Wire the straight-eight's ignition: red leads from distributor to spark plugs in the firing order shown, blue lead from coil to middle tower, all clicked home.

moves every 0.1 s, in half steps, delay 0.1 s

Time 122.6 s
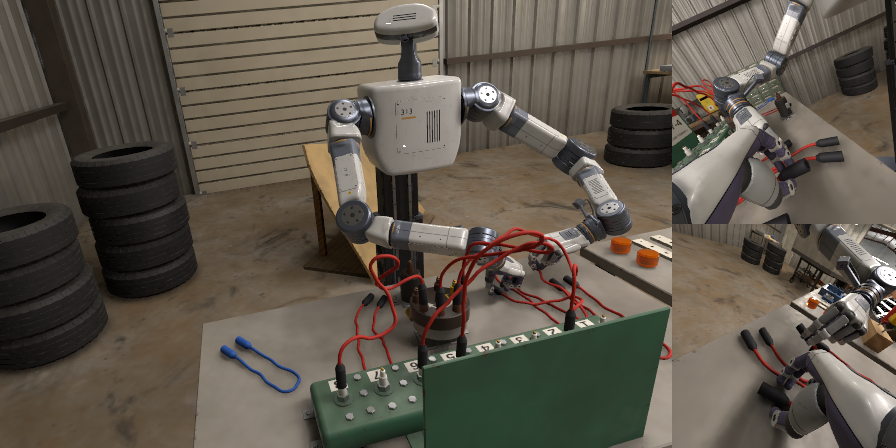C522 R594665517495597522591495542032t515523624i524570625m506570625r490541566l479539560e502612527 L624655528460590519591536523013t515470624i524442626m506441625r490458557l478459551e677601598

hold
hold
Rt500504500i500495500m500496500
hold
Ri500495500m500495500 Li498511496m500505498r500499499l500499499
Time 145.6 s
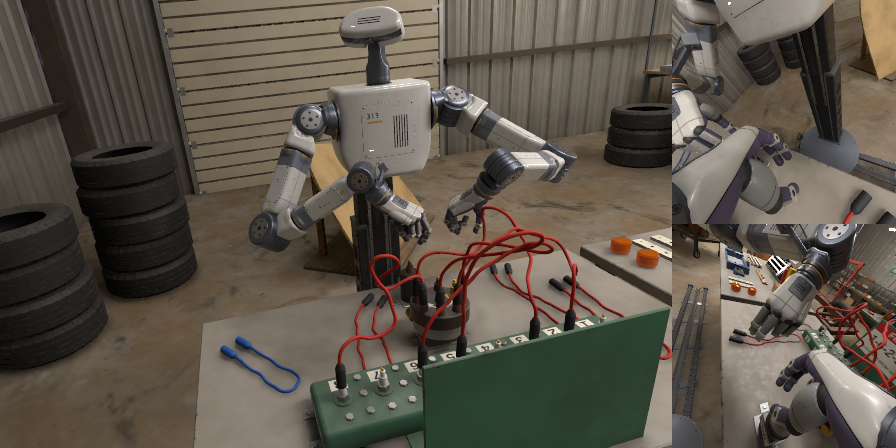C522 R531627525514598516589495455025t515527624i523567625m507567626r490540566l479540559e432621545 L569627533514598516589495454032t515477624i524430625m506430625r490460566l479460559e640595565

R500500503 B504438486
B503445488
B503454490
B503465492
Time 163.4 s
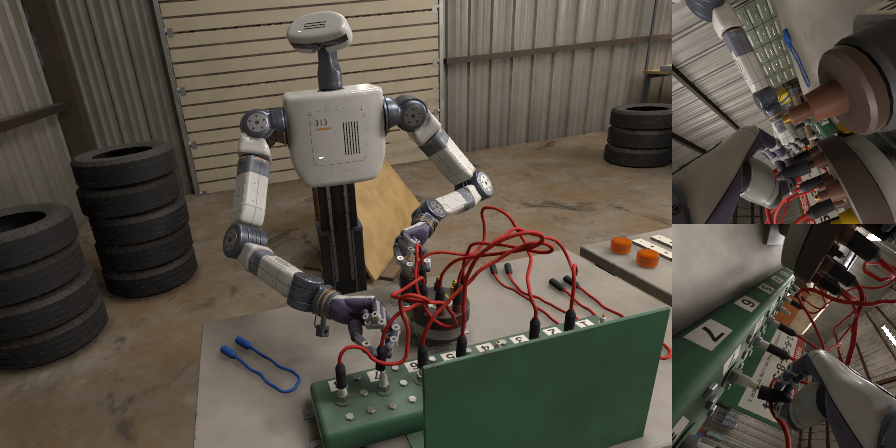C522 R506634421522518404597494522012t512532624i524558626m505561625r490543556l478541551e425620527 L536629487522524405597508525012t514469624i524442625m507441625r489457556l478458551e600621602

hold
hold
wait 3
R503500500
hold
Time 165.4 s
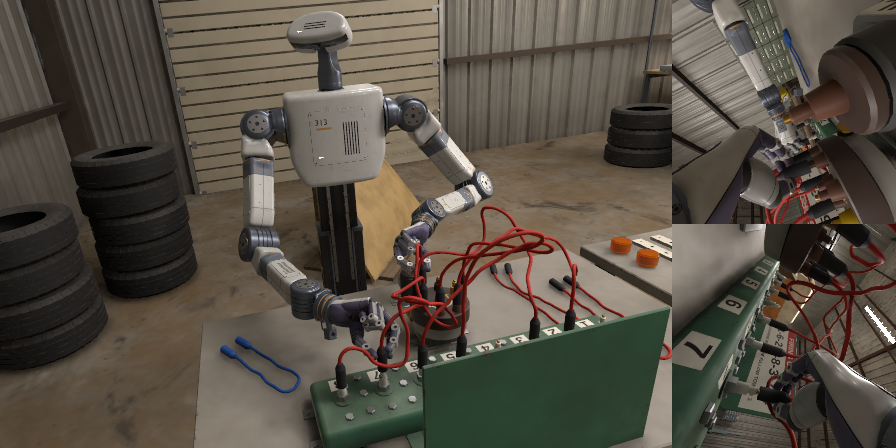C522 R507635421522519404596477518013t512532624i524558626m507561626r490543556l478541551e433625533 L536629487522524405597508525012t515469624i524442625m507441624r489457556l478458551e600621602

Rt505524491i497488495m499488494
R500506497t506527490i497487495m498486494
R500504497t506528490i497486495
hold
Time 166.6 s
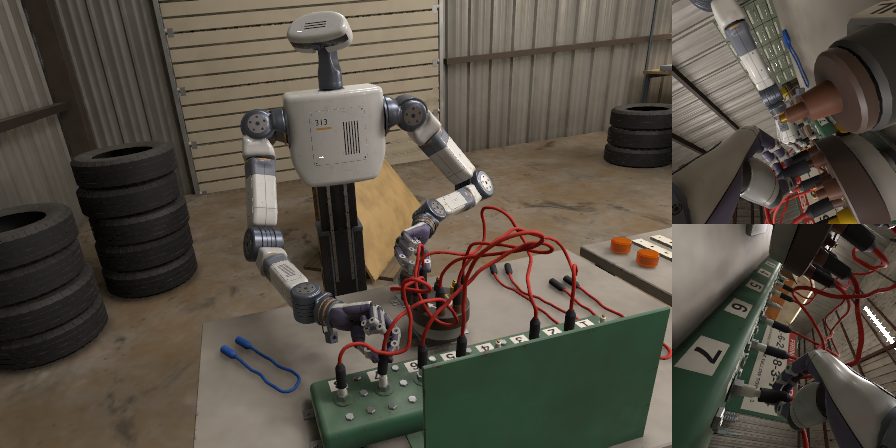C522 R507637421523518404595476518010t510534624i526556626m507562626r490543556l478541551e436626534 L537630487522524405597508524011t516468624i523442625m504443624r489457556l478458551e601621602

R491534489505502504500 L508532491
R489540488 L509538489t505455475i496524489m498520489
R489542488e497500497 L511540491508498499500
R486542488e496500499 L512536489
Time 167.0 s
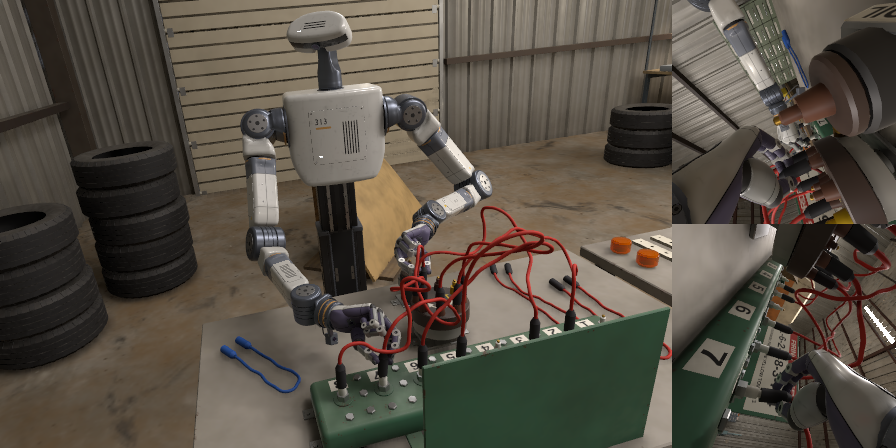C522 R507639421523519404595476518010t509535624i526557626m507563626r490543556l478541551e437625534 L537631487522524405597508524011t516468624i523442626m507442624r489457556l478458551e600621602

R485542487506502505500e493500499
L512534489
hold
hold
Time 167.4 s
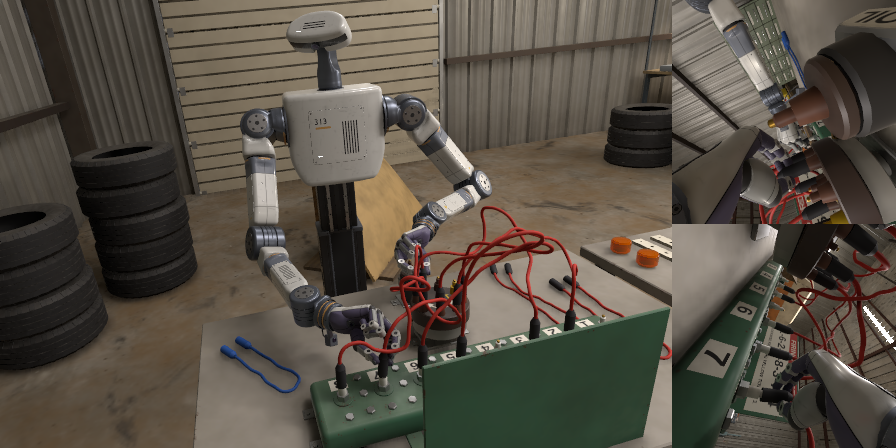C522 R507639421523519405595476519010t508536623i526557626m506564626r490543556l478541551e437625533 L537631487522524405597508524011t514466624i522441626m506440625r489457556l478458551e600621602

R491532489505502504500 L508522491
R494522492503502503500 L505512494504498498500
R495514493502502504500 L502502494501498498500
R498506496500502503500 L500494497
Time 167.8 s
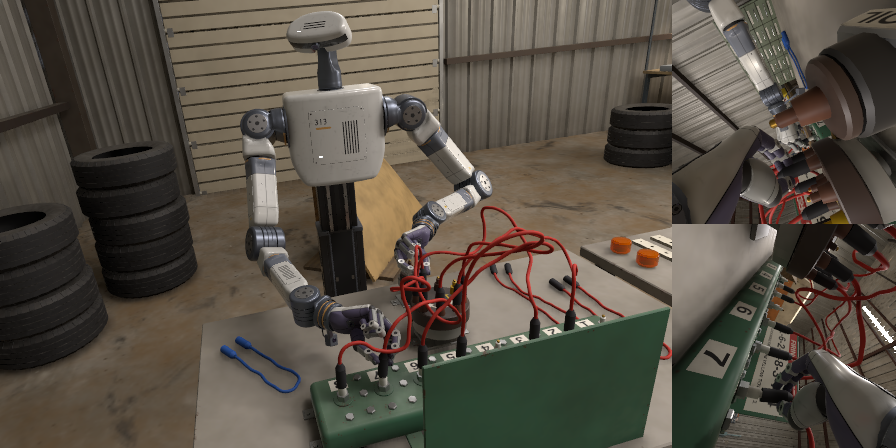C522 R507639421524519405595475519010t508536623i526557626m506563626r490543556l478541551e437626534 L537631487522525406597508524011t514466624i522441626m506440625r489457556l478458551e600621602

R497506497 L500492497500500500500
L500494497
hold
hold
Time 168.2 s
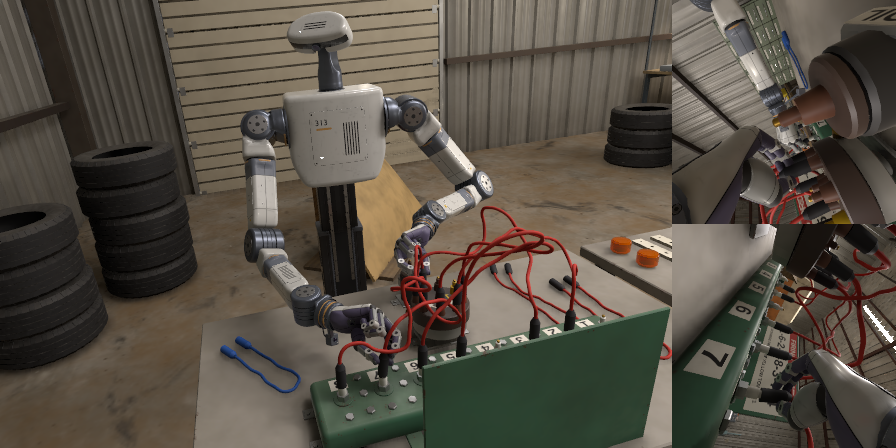C522 R507639421523519404595476518010t509535624i526557626m507563626r490543556l478541551e436626534 L537631487522525406597508524011t516467624i522441626m507441625r489457556l478458551e601621602

R495512496
R494518495503502503500 L498498496
R492524493 L500502494
R490532494505502504500 L500504494500498500500
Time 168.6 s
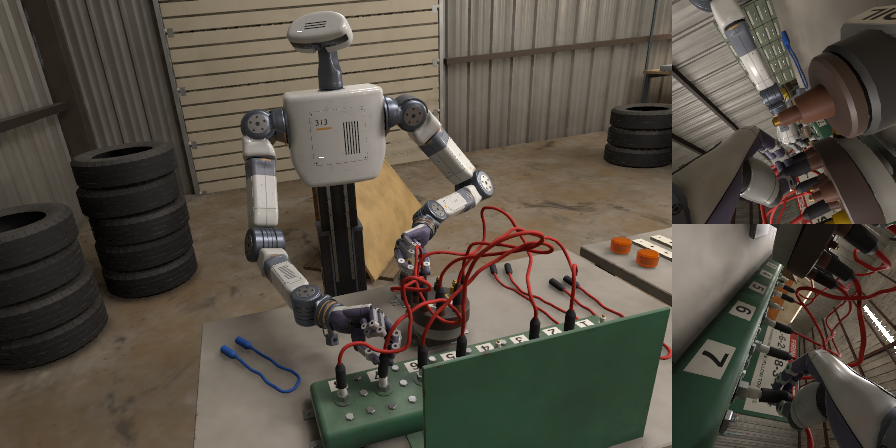C522 R507639421523519404595476518010t508535623i526557626m507563626r490543556l478541551e436626534 L537631487522524406597508524011t516467624i523441626m507441625r489457556l478458551e600621602

R488536492 L499506492
R487540491506502505500 Lt504456475m498521489
R487540491
hold
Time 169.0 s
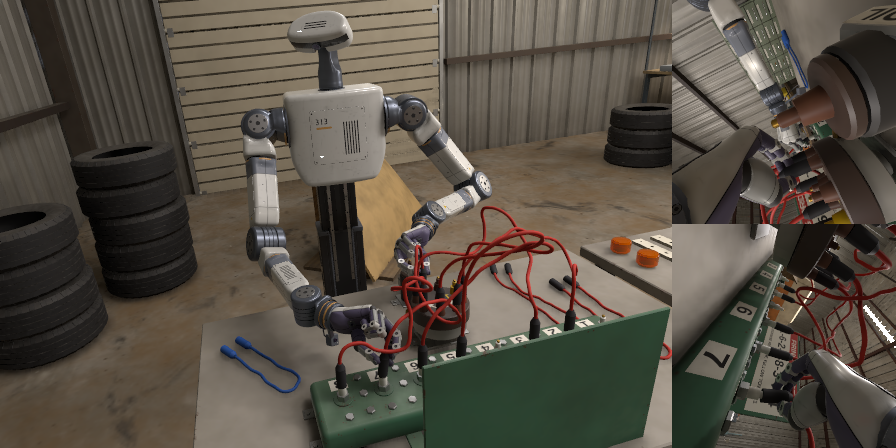C522 R507639421523519405595476518010t507536623i526557626m507564627r490543556l478541551e437626534 L537631487522524406597508525011t516467624i523441626m507441625r489457556l478458551e600622602

hold
R484542491 L501506490
R484546491
R484550491
R484546491506502505500
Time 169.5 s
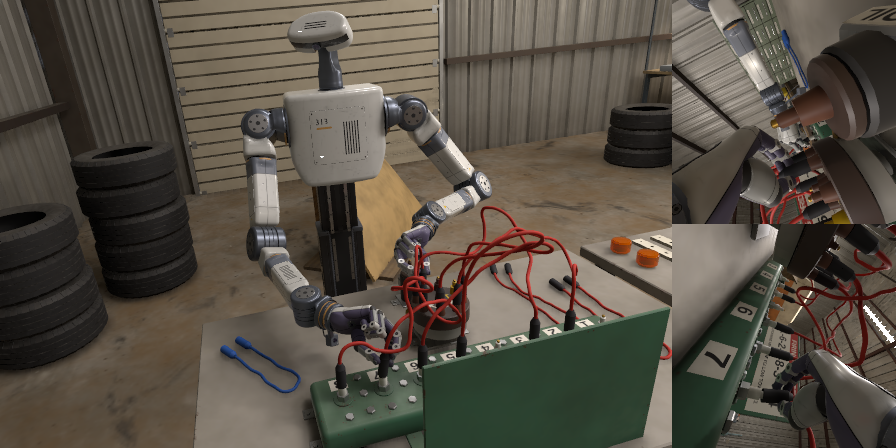C522 R507640421523519405595476518009t506536623i526557626m506564627r490543556l478541551e438626534 L537631487522524405597508525011t515467624i522441626m507441625r489457556l478458551e599622602

R484546491
hold
L501506490
hold
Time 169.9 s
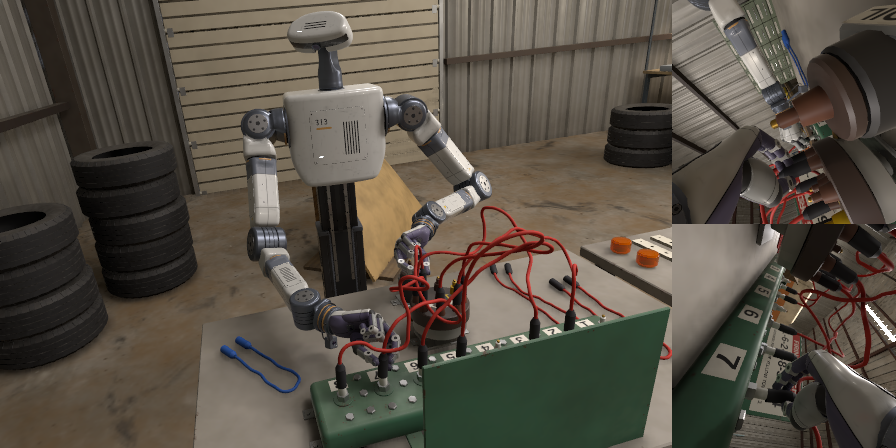C522 R506642422523520405595475518007t501538621i526557626m507564627r490543556l478541551e438626534 L537631487522524406597508525011t515467624i522441626m507441625r489457556l478458551e599622602

hold
R489526491 L501504493
R494518492500502503500 L500502494
R500512494 L501500496
R501506496499502502500 L500500497500500500500
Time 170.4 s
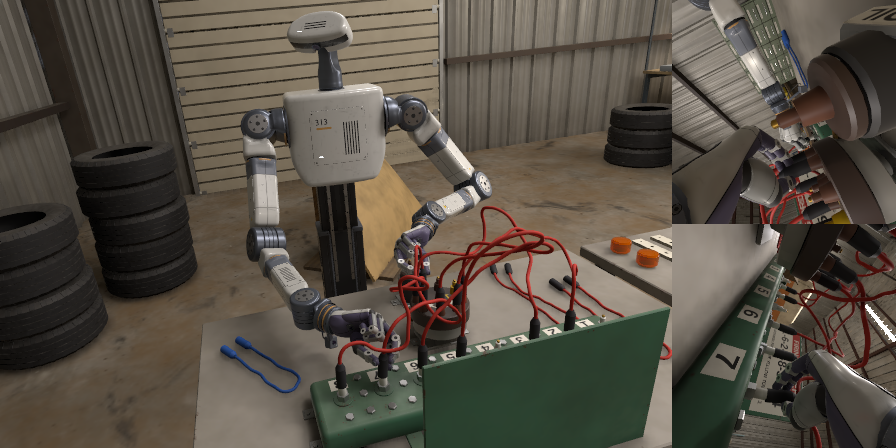C522 R507642421523520405595475518007t502538622i526557626m507564627r490543556l478541551e437626534 L537631487522524406596508525011t515467624i522441626m507441625r489457556l478458551e600622602

R501504496
hold
R500506494499500502500
hold
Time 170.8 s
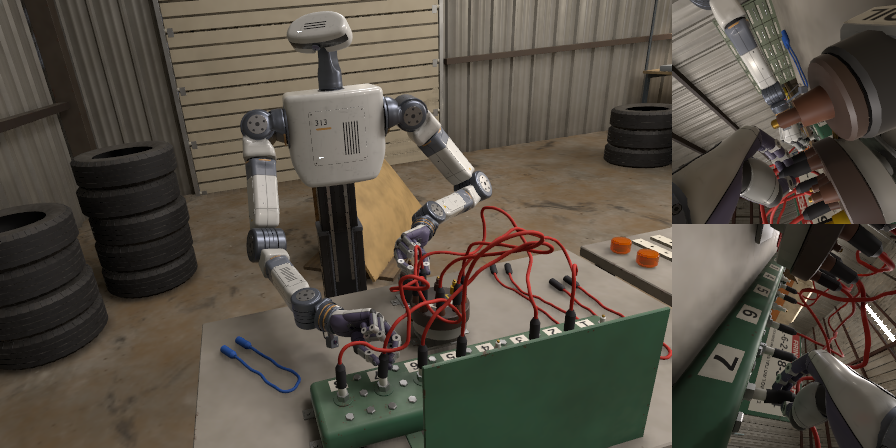C522 R507641422523520405595475517007t502538622i526556625m508564627r490543556l478541551e437626535 L537631487522524406597508525011t515467624i522441626m507441625r489457556l478458551e600622602

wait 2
Rt509523492i496489496m498485494 Lt501476491i499513496m499511495
Rt500501500i500500501m500499500 Lt500499500i500501500m500501500
Rt500498500i500502500m500502500 Lt500502500i499498500m500498500
Rt501496500i501504500m500504500 Lt500503500i499496500m500496500
